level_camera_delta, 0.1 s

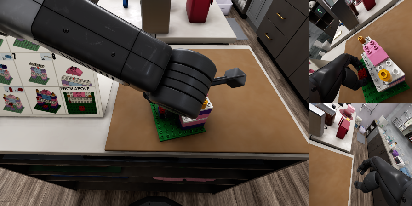R 298 72 300, 0 100 0, 38 0 93, 27, tips 15 25 125, 24 67 125, 6 68 126, -10 40 66, -22 39 59. L 26 337 241, 0 100 0, 22 0 -98, 31, tips 15 -24 125, 24 -70 125, 6 -70 126, -10 -40 66, -21 -39 59. Base. Head 2 42. Camera 386, -1 80 60, 100 1 0

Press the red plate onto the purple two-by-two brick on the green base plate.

R500500500500500500501t500499500i500500500m500500500r500500500l500500499 L500500500500500500499t500501500i500504501m500501500l500500499 B500500500 E500500
